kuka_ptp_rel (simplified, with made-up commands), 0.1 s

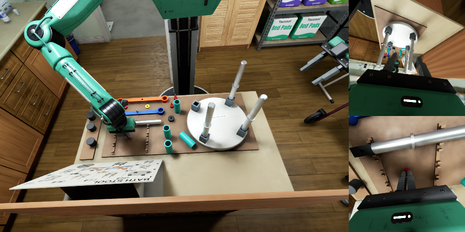R joints 56 54 -89 93 67 -65 47, 531 -337 42, 0 0 -100, 4 100 0, 4. L joints 73 82 -83 105 123 -63 -72, 507 389 315, 9 -64 -76, 99 14 0, 56. Torso joints 777. Base. Camera 916 -107 766, -54 0 -84, 8 100 -5

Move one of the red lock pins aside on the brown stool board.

R: PTP_REL {A1 0.01, A2 0.02, A3 -0.01, A4 0.02, A5 0.02, A6 -0.07, A7 -0.02}
R: GRIP(35.1)
